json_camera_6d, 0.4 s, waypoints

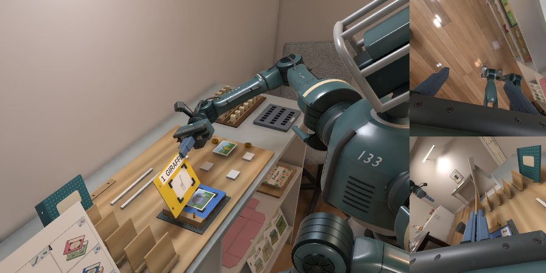R -64 47 1239, -34 58 -74, -80 24 55, 1. L 128 306 607, -2 87 49, -28 -48 83, 110. Base. Camera 827, 2 -87 -49
{"right": {"position": [-0.064, 0.047, 1.239], "rotation": [-0.498, -0.778, -0.384, -0.799, 0.239, 0.552], "gripper": 0.001}, "left": {"position": [0.128, 0.306, 0.607], "rotation": [-0.960, 0.117, -0.253, -0.278, -0.481, 0.831], "gripper": 0.110}, "base": [0.000, 0.000, 0.000]}

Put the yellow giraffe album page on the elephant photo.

{"right": {"position": [-0.046, 0.055, 1.269], "rotation": [-0.840, -0.488, -0.236, -0.520, 0.602, 0.607], "gripper": 0.000}, "left": {"position": [0.128, 0.306, 0.607], "rotation": [-0.960, 0.117, -0.253, -0.278, -0.481, 0.832], "gripper": 0.110}, "base": [-0.001, 0.000, -0.001]}
